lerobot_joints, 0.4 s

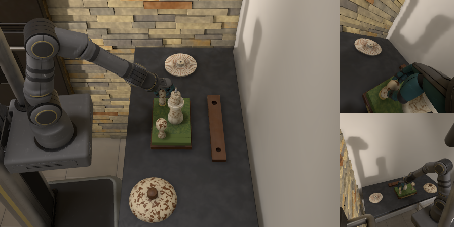R joints -16 7 -7 129 61 14 -58, 451 123 105, -4 17 -98, 96 27 0, 21, tips 13 22 104, 20 55 105, 5 55 105. Torso joints 531. Base. Camera 383 -779 1134, 7 61 -79, 99 -11 0
{"j1.pos": -16.5, "j2.pos": 6.9, "j3.pos": -7.3, "j4.pos": 129.2, "j5.pos": 60.6, "j6.pos": 14.5, "j7.pos": -58.2, "grip.pos": 26, "thumb_x.pos": 12.8, "thumb_y.pos": 21.6, "thumb_z.pos": 104.2, "index_x.pos": 20.3, "index_y.pos": 55.1, "index_z.pos": 105.1, "middle_x.pos": 5.4, "middle_y.pos": 55.4, "middle_z.pos": 104.9, "t1.pos": 531.2, "forward.pos": 0.0, "left.pos": 0.0, "turn_left.pos": 0.0}

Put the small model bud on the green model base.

{"j1.pos": -15.4, "j2.pos": 7.5, "j3.pos": -6.1, "j4.pos": 129.6, "j5.pos": 65.4, "j6.pos": 13.5, "j7.pos": -63.4, "grip.pos": 8, "thumb_x.pos": 15.6, "thumb_y.pos": 47.5, "thumb_z.pos": 94.7, "index_x.pos": 18.1, "index_y.pos": 41.7, "index_z.pos": 100.5, "middle_x.pos": 4.8, "middle_y.pos": 42.1, "middle_z.pos": 99.2, "t1.pos": 531.2, "forward.pos": 0.0, "left.pos": -0.1, "turn_left.pos": 0.0}
